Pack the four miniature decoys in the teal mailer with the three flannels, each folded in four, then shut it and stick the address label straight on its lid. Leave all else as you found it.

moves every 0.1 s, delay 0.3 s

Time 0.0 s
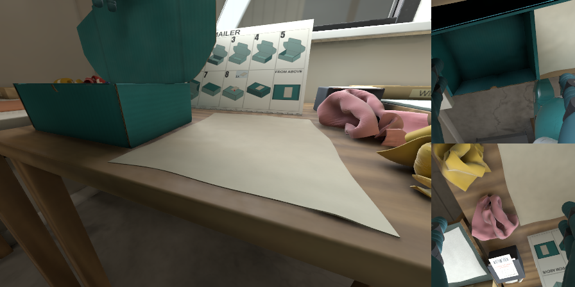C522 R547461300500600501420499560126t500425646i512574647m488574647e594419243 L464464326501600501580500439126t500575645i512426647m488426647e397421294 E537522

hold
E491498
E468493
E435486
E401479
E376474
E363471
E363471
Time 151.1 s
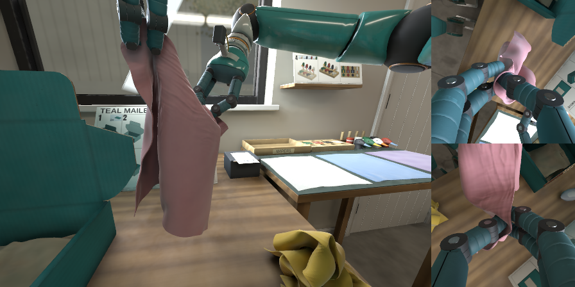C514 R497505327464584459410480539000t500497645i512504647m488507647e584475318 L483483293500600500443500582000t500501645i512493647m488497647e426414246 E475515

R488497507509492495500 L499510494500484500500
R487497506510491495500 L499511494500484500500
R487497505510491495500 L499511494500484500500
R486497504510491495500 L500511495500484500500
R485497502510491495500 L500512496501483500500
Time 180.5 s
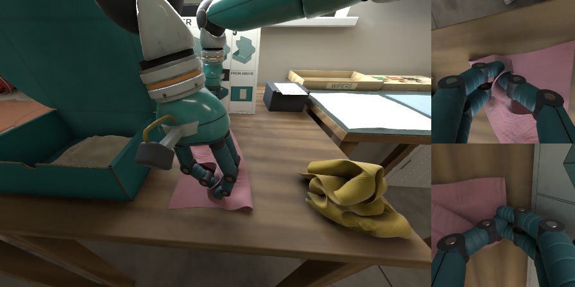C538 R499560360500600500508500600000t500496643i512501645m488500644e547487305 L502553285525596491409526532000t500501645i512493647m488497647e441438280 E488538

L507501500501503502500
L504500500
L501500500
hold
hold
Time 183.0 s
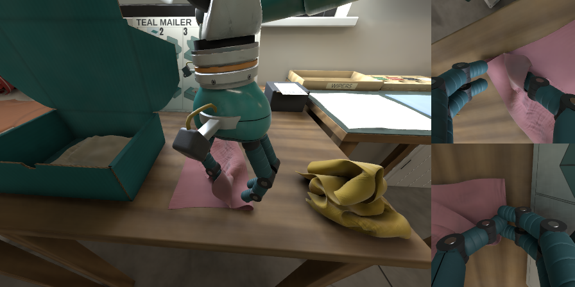C538 R498557360500600500508500600000t500495643i512503645m488502644e547486305 L508550284511599494416513552035t500527646i512475647m488474646e452436279 E488538

R497497498t500489500i500511500m500511500 L491496502502516502500
R497498497 L490499501501516502500
R497498498 L489500502501516501500
R497499498 L489501502501516501500
R496499497 L489502502501516501500
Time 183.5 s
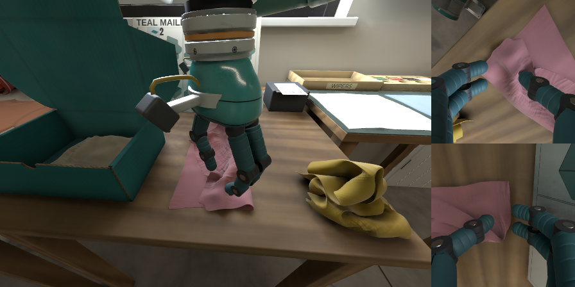C538 R497555359500600500508500600023t500479645i512519647m488519647e548484306 L503545285505600495434507575035t500527646i512475647m488474646e449433278 E488538

R496499497 L489502502502515501500
R497499497 L489502502502515501500
R497499497 L489501502501516501500
R497499498 L489502502501516501500
R497500498 L489502503501516500500
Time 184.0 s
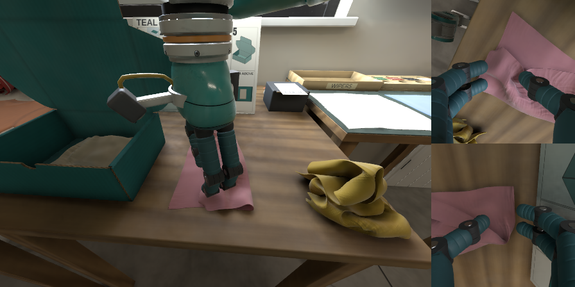C538 R495554357500600500508500600030t500476645i512523647m488523647e547484306 L497546286502600497459504591035t500527646i512475647m488474646e445434279 E488538

R496500497t500498500i500502500m500502500 L489503502501516500500
R496500497 L489504502501516501500
R496500497 L489506502501515501500
R496502497 L491511501501513500500
R497504497 L492515501501510500500
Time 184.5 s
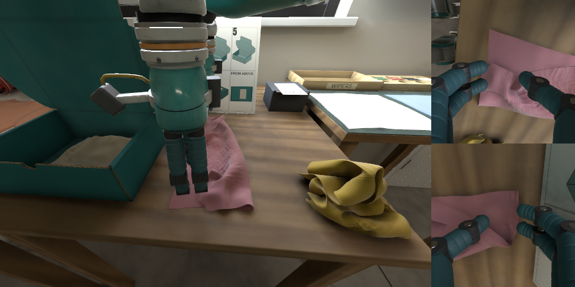C538 R493554356500600500508500600032t500475645i512524647m488524647e547484306 L491547288501600499488501599035t500527646i512475647m488474646e440435279 E488538

R498504498 L494514501500507500500
R498502499 L497510500500504500500
R499501499 L499505500
hold
hold
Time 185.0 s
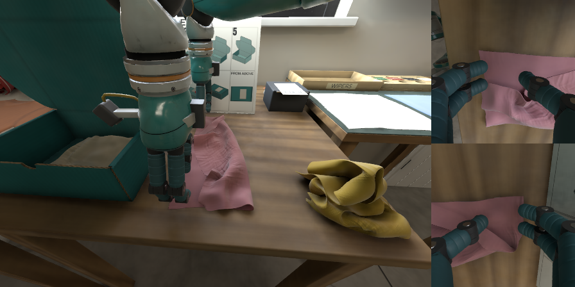C538 R491555355500600500508500600034t500474645i512525647m488525647e546485305 L487553288500600500507500600035t500527646i512475647m488474646e437439280 E488538

hold
R500502500 L500503500
R500505500 L500505501
R500508500 L500507501
R500509500 L500508501
R500509500 L500509501
